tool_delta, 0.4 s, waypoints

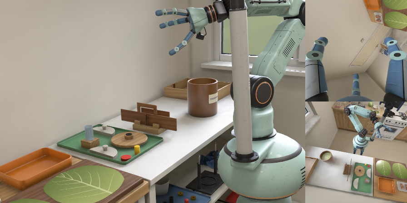R 38 121 1265, -96 29 -2, 6 12 -99, 142, tips 0 -82 147, 71 41 147, -71 41 147. Base. Camera 666, -1 29 96, 100 5 0

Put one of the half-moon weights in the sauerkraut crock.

R515494515503506510477t500515499i487492499m513492499 B500500500
